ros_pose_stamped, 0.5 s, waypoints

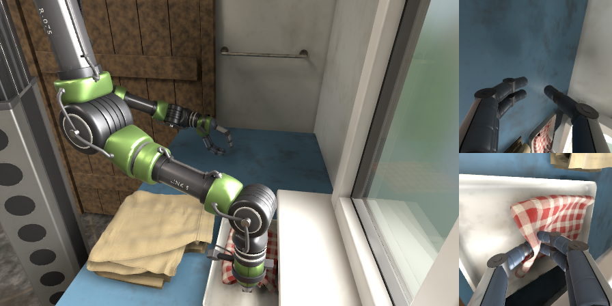R 375 -425 47, 24 45 -86, 41 76 51, 0, tips 0 -4 144, 12 11 145, -12 11 146. L 502 89 92, 57 -40 -72, 58 -42 70, 27, tips 0 23 146, 12 -21 147, -12 -21 147. Base. Camera 173 -811 597, 32 82 -48, 94 -35 2
right_pose: {position: {x: 0.3747, y: -0.4255, z: 0.0468}, orientation: {x: 0.234, y: 0.936, z: 0.257, w: 0.064}}
right_gripper: {position: 0.0000}
right_thumb: {thumb_x: 0.0000, thumb_y: -0.0041, thumb_z: 0.1444}
right_index: {index_x: 0.0115, index_y: 0.0105, index_z: 0.1453}
right_middle: {middle_x: -0.0115, middle_y: 0.0107, middle_z: 0.1462}
left_pose: {position: {x: 0.5024, y: 0.0888, z: 0.0919}, orientation: {x: 0.825, y: 0.422, z: 0.174, w: 0.333}}
left_gripper: {position: 0.0267}
left_thumb: {thumb_x: 0.0000, thumb_y: 0.0226, thumb_z: 0.1455}
left_index: {index_x: 0.0115, index_y: -0.0210, index_z: 0.1468}
left_middle: {middle_x: -0.0115, middle_y: -0.0215, middle_z: 0.1467}
base: {forward: 0.0000, left: 0.0000, turn_left: 0.000}

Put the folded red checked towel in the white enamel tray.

right_pose: {position: {x: 0.3590, y: -0.4518, z: 0.0300}, orientation: {x: 0.236, y: 0.936, z: 0.251, w: 0.064}}
right_thumb: {thumb_x: 0.0000, thumb_y: 0.0106, thumb_z: 0.1366}
right_index: {index_x: 0.0115, index_y: 0.0005, index_z: 0.1413}
right_middle: {middle_x: -0.0115, middle_y: -0.0033, middle_z: 0.1407}
left_gripper: {position: 0.0270}
left_thumb: {thumb_x: 0.0000, thumb_y: 0.0224, thumb_z: 0.1455}
left_index: {index_x: 0.0115, index_y: -0.0214, index_z: 0.1465}
left_middle: {middle_x: -0.0115, middle_y: -0.0218, middle_z: 0.1468}
base: {forward: -0.0002, left: 0.0000, turn_left: 0.000}
